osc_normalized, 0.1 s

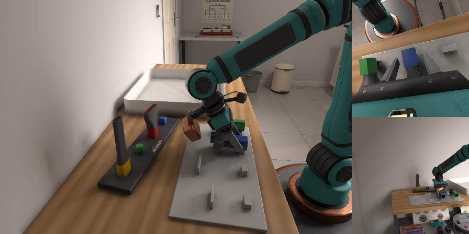R 372 316 49, -54 -17 -83, -31 95 0, 62. Camera 237 963 460, 43 -78 -46, -88 -48 -1

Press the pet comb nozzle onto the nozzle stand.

[0.000, 0.000, 0.000, 0.000, 0.000, 0.000, -0.12]
